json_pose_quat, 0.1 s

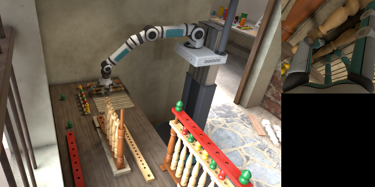R 728 -159 23, 0 -21 -98, 0 98 -21, 39, tips 0 -28 147, 111 -36 131, 16 22 146, -16 22 147, -110 -35 132. Base. Camera 1140 1407 1004, -36 -77 -52, -92 38 7
{"arm": {"position": [0.728, -0.159, 0.023], "rotation": [0.002, -0.001, 0.995, -0.104], "gripper": 0.039, "thumb": [0.000, -0.028, 0.147], "index": [0.111, -0.036, 0.131], "middle": [0.016, 0.022, 0.146], "ring": [-0.016, 0.022, 0.147], "little": [-0.110, -0.035, 0.132]}, "base": [0.000, 0.000, 0.000]}

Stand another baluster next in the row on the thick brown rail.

{"arm": {"gripper": 0.034, "thumb": [0.000, -0.024, 0.147], "index": [0.113, -0.037, 0.129], "middle": [0.014, 0.020, 0.146], "ring": [-0.014, 0.019, 0.147], "little": [-0.113, -0.036, 0.129]}}
